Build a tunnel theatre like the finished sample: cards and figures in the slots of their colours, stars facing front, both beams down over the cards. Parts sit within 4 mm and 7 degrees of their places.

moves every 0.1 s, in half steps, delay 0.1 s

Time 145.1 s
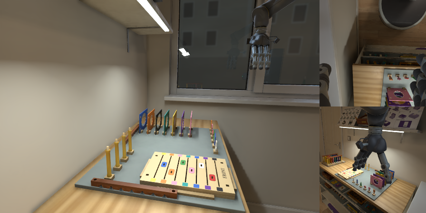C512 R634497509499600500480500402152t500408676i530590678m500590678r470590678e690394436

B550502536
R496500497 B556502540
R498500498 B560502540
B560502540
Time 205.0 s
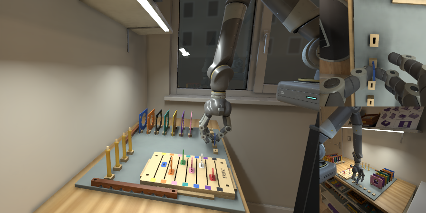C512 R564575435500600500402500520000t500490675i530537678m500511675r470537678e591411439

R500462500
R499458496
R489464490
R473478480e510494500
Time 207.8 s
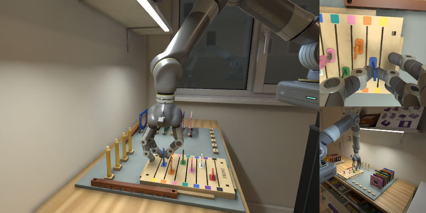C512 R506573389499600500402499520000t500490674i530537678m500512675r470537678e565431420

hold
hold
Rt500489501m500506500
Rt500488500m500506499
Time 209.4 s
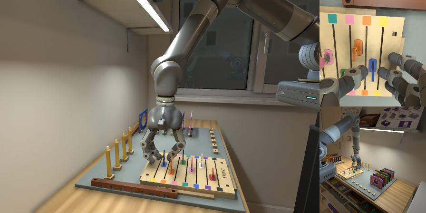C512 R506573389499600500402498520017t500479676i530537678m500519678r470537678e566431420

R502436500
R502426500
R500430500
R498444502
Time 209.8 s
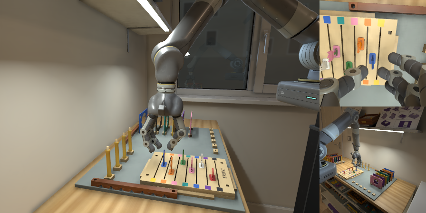C512 R506559389498600500402498520017t500479676i530537678m500519678r470537678e573422421

R491462509
R479476515
R467488527
R456496538
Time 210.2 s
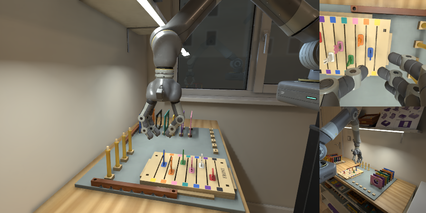C512 R503552391498600500402498520017t500479676i530537678m500519678r470537678e574421422

R439500551500500498500
R426502559e467546527
R421502565
R423500567
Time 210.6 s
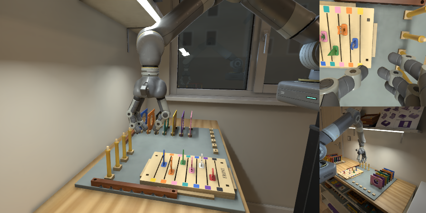C512 R487552404500600500402500520017t500479676i530537678m500519678r470537678e567430427

R428500562500500500500
R435500555
R449500541
R467500527
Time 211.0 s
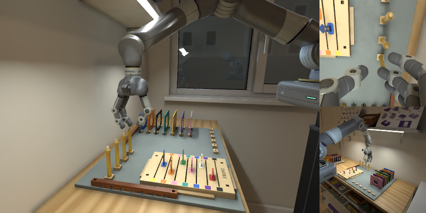C512 R473551416501600500402501520017t500479676i530537678m500519678r470537678e561441430

R484500514
hold
hold
hold
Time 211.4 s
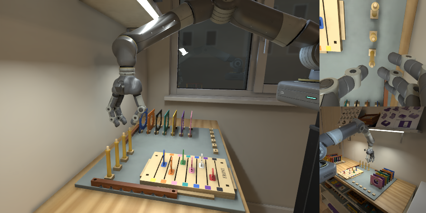C512 R470552418500600500402500520017t500479676i530537678m500519678r470537678e560443430

R500512500
R500526500
R502538500
R502540500
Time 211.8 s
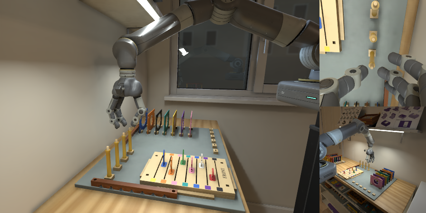C512 R470555418500600500402500520017t500479676i530537678m500519678r470537678e559445430

R500534500
R500526500
R500514500
hold
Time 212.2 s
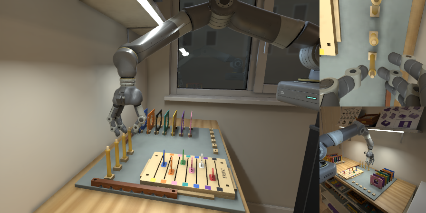C512 R470562418500600500402500520017t500479676i530537678m500519678r470537678e558448430

hold
hold
Rt500504500m500494501
hold
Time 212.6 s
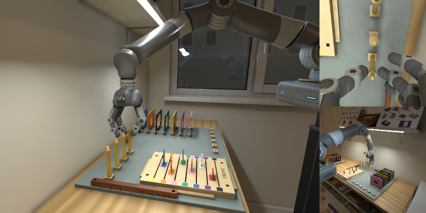C512 R471562418500600500402500520015t500480676i530537678m500518678r470537678e558448430

Rm500493500
Rt500503500m500493499
Rt500504500m500491499
Rt500506500
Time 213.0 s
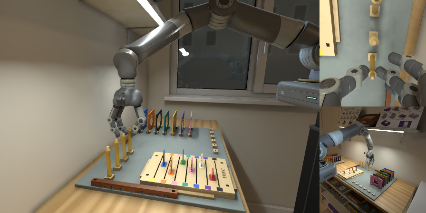C512 R471562418500600500402500520010t500481676i530537678m500514679r470537678e558448430

Rt500508499m500489497
Rt500509498m500487495
Rt500510496
hold
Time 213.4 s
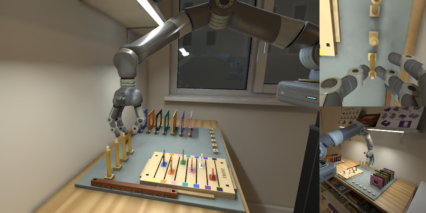C512 R470562418500600500402500520008t500483677i530537678m500514680r470537678e558448430

hold
hold
R500484500
R502466500
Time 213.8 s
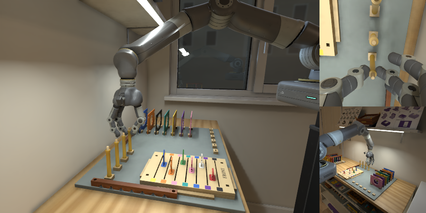C512 R471562418500600500402500520008t500483677i530537678m500514680r470537678e558447430

R507460497
R515468494e513476506
R526482490
R543494486
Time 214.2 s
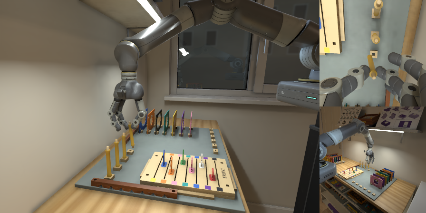C512 R473555417500600500402500520008t500484676i530537678m500514680r470537678e561441431

R566498476500500502500
R586498469
R596498466500500502500
R600498469
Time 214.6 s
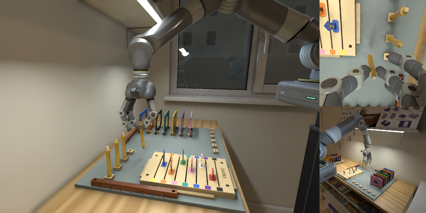C512 R488554412498600500402498520008t500484676i530537678m500514680r470537678e570428431

R604500472502500502500e551442496
R605500474e552446494
R605500476500500500500
R603500478500500502500
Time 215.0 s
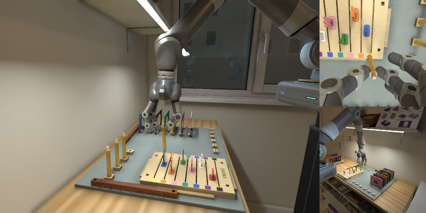C512 R511554406496600501402495520008t500484676i530537678m500514680r470537678e582415429

R605500478
R605500478500500500500
R603500476500500502500
R601500475
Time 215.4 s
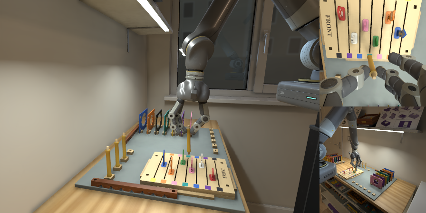C512 R534554401493600501402493520008t500484676i530537678m500514680r470537678e594405422

R596500470500500500500
R586502467500500500500
R563502471
R539502482500500500500
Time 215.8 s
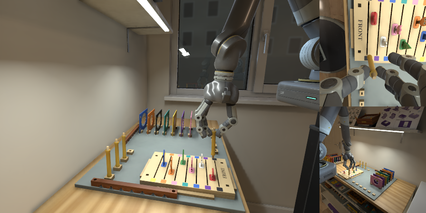C512 R554554394492600502402491520008t500484676i530537678m500514680r470537678e603399415

R518502491
R507500497500500498500
hold
hold
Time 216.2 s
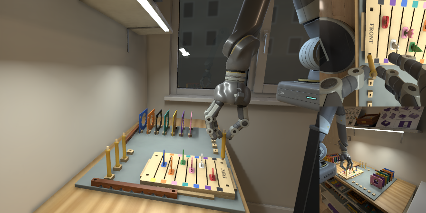C512 R558554392492600502402492520008t500484676i530537678m500514680r470537678e604398414

R500508500500500502500
R502516498501500506500
R503518496
R502516498
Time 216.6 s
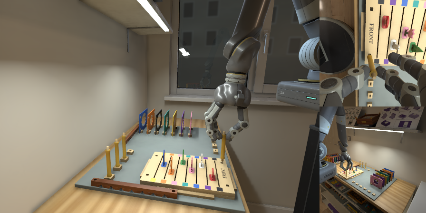C512 R558557392489599502403489520008t500484676i530537678m500514680r470537678e602399411

R500516502
R500516500
hold
hold
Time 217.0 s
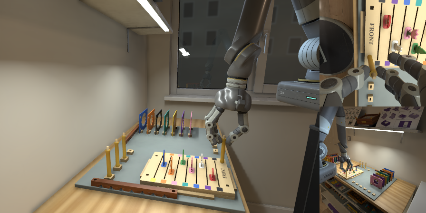C512 R558560392489599502403489520008t500484676i530537678m500514680r470537678e599401409

hold
hold
Rt500489500m500508500
Rt500490498m500506499
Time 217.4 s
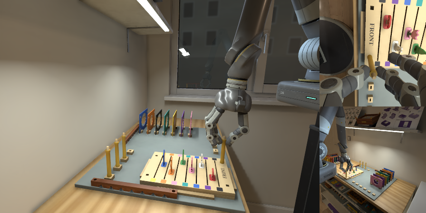C512 R558560392489599502403489520008t500484676i530537678m500515680r470537678e599400409

Rt500492497m500506499
Rt500492499m500506500
Rt500497501m500503500
Rt500500502m500501500
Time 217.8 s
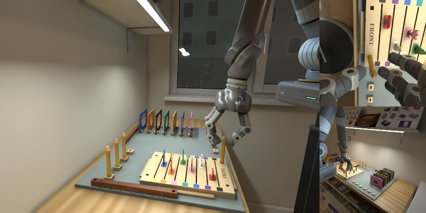C512 R558560392489599502403489520027t500473675i530537678m500523680r470537678e599400409

Rt500502501m500500499
hold
Rm500500499
Rt500501500
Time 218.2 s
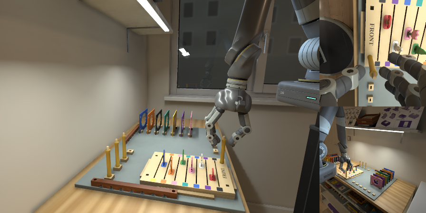C512 R558560392489599502403489520024t500475676i530537678m500522678r470537678e599400409

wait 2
R500482500e518490517
R500462500e537482524
R496456501e541480521
R488462498e530486515
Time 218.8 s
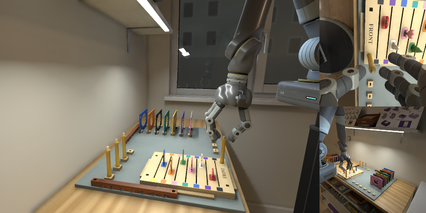C512 R558553392489599502403488520024t500475676i530537678m500522678r470537678e606398413

R471478493e504498513
R455490491
R431498489498500498500
R409500484499500496500
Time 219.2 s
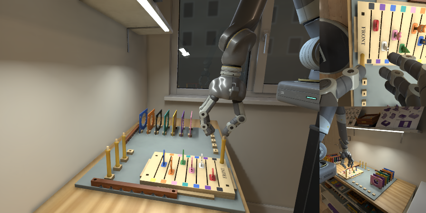C512 R548550390490599502403489520024t500475676i530537678m500522678r470537678e602399415

R398500482
R394500479500500498500
R394500479498500498500
R394500481498500498500
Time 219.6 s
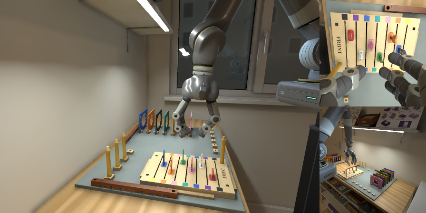C512 R525550386493600501402493520024t500475676i530537678m500522678r470537678e587408417

R391500483500500498500e435554504
R392500479500500498500
R392500479498500498500
R392500481
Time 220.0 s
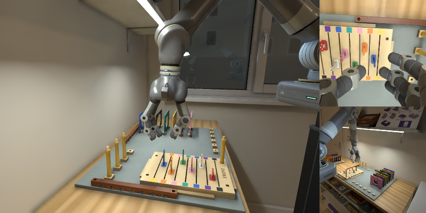C512 R501550381496600501402496520024t500475676i530537678m500522678r470537678e573421417

R392500481500500500500
R394498479500500498500
R400500480498500498500
R405500483
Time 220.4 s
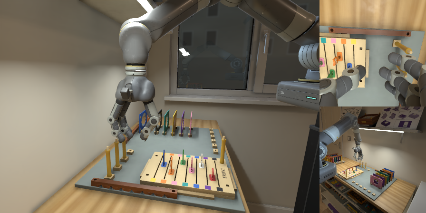C512 R478550377500600500402499520024t500475676i530537678m500522678r470537678e560438411

R417498487500500500500
R431498487
R451502490
R470506495500500502500
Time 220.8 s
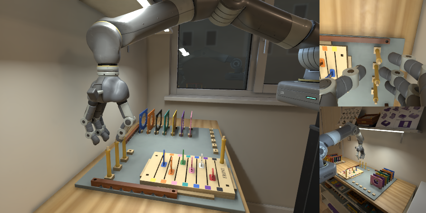C512 R463551374501600500402501520024t500475676i530537678m500522678r470537678e553453404

R486506500
hold
hold
hold
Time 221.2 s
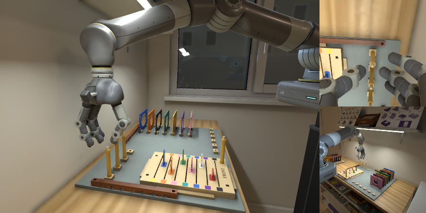C512 R462552374500600500402500520024t500475676i530537678m500522678r470537678e552456403

hold
hold
R500514500
R500526500
R500538500
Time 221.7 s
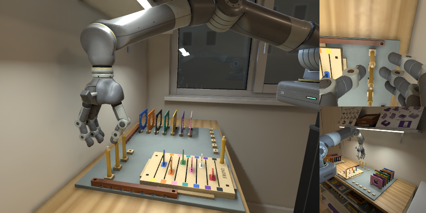C512 R462554374500600500402500520024t500475676i530537678m500522678r470537678e552457403

R500540500
R500536500e493524507
R498524500
R500514502
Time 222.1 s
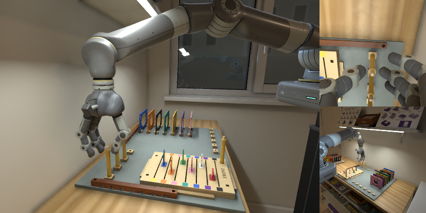C512 R461561374500600500402500520024t500475676i530537678m500522678r470537678e551462403

hold
hold
R500498500
hold
hold
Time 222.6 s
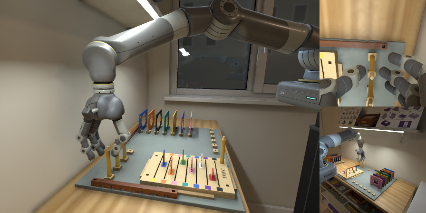C512 R461562374500600500402500520024t500475676i530537678m500522678r470537678e550462404

Rt500508500m500493501
hold
Rm500493500
Rm500492499
Rt500502500m500493499
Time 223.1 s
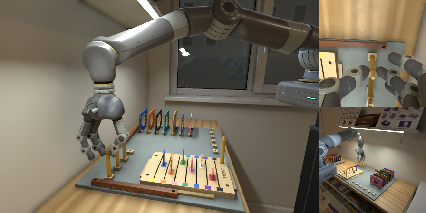C512 R461562374500600500402500520011t500482676i530537678m500516679r470537678e551462404

Rt500503500m500490498
Rt500505500m500488497
Rt500507499m500487495
Rt500510498
Rt500511496
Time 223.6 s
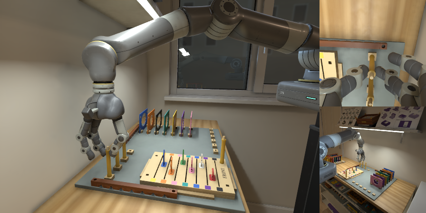C512 R461562374500600500402500520008t500481677i530537678m500513680r470537678e551462404

Rt500512494
hold
R500498500
R500482500
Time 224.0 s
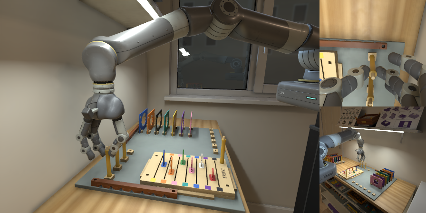C512 R461562374500600500402500520008t500484676i530537678m500515680r470537678e551462404

R502464500
R508460499
R516470499
R531482495
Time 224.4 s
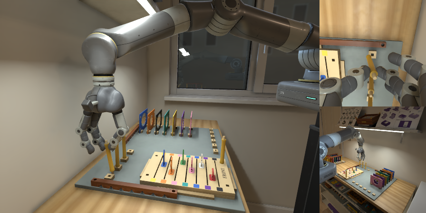C512 R462556374499600500402499520007t500485675i530537678m500515680r470537678e552456404

R550492492500500500500
R571498489
R587500487500500502500
R599500485500500502500
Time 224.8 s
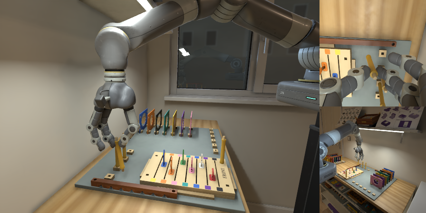C512 R475554372499600500402499520007t500485675i530537678m500515680r470537678e559441408

R606498482500500502500e544426515
R608498480e545432509
R608500480502500500500e547438499
R609500478502500502500
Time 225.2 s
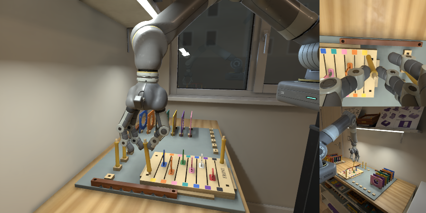C512 R498554368496600500402496520007t500485675i530537678m500515680r470537678e569425410

R609500478
R609500478500500500500
R607500478500500500500
R608500480502500502500
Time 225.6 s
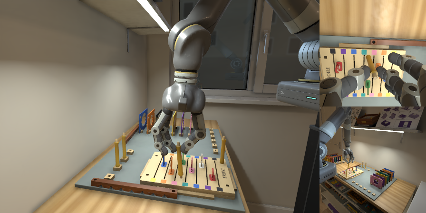C512 R522554363494600501402494520007t500485675i530537678m500515680r470537678e581413406

R608500482
R601500491500500500500e544466489
R585500501500500500500e539472494
R560502505e529482494
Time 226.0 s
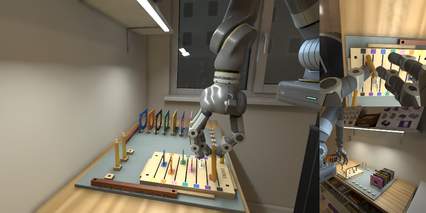C512 R544554361492600502402492520007t500485675i530537678m500515680r470537678e591405402

R534504501e515492496
R514504500e502498498
Re498500500
hold
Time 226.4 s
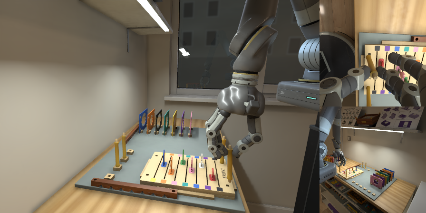C512 R551555361492600502402492520007t500485675i530537678m500515680r470537678e593404401

hold
R500502498501500504500
R502506498503500509500
R505506497502500510500
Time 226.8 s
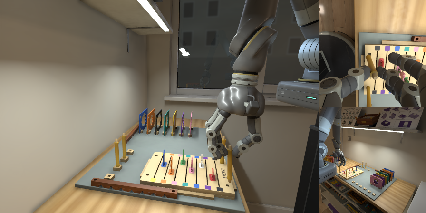C512 R551555361490599502403490520007t500485675i530537678m500515680r470537678e594404399

R505506497503500509500
R504510499503500507500
R502514500
R500518500500500502500
